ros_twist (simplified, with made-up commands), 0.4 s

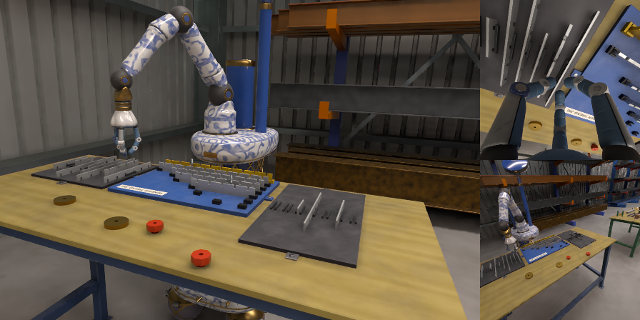R 445 -196 946, 0 1 -100, 8 100 1, 16, tips 0 -16 146, 14 8 146, -14 8 146. Base. Camera 1382 629 1207, -90 -36 -23, -38 93 3

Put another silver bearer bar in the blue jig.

twist: {linear: {x: -0.002, y: -0.036, z: -0.056}, angular: {x: 0.00, y: -0.01, z: 0.12}}
gripper: {position: 0.016}
thumb: {thumb_x: 0.000, thumb_y: 0.000, thumb_z: 0.000}
index: {index_x: 0.000, index_y: 0.000, index_z: 0.000}
middle: {middle_x: 0.000, middle_y: 0.000, middle_z: 0.000}
cmd_vel: {linear: {x: 0.000, y: 0.000}, angular: {z: 0.000}}
